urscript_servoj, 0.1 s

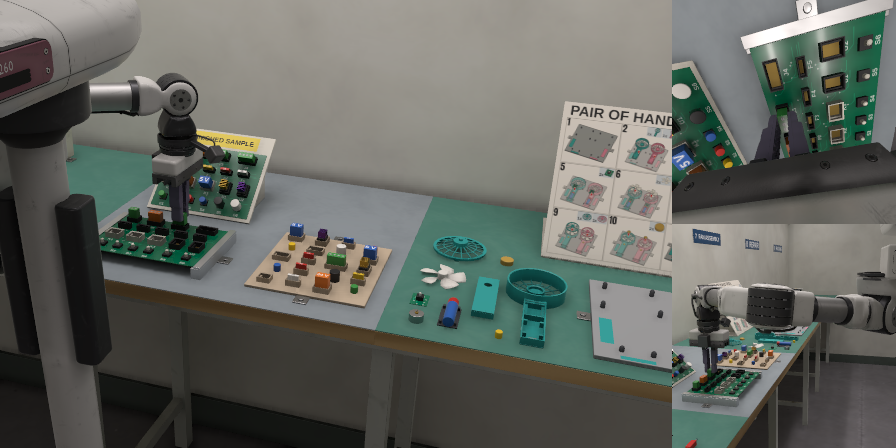R joints -53 97 91 105 83 88 41, 733 6 855, 0 1 -100, -100 4 0, 12. Torso joints 562. Camera -449 -550 1427, 89 19 -41, 23 -97 5
servoj([-0.9265, 1.6984, 1.5798, 1.8299, 1.4518, 1.5364, 0.7136])
rq_move(228)
set_torso([0.562])

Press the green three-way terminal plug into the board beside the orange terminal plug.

servoj([-0.9254, 1.6829, 1.6012, 1.8292, 1.4688, 1.5228, 0.7150])
rq_move(255)
